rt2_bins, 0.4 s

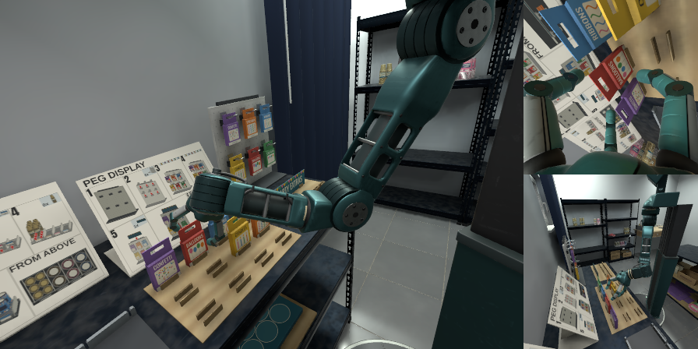R 328 457 127, 54 31 -78, -77 55 -31, 88, tips 0 -53 152, 45 26 153, -45 26 153. Base. Camera -236 462 462, 88 -31 -37, -37 -92 -11

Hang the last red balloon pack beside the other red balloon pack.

0 127 129 115 128 128 128 104 128 128 128 128 128 128 128 128 128 128 128 128
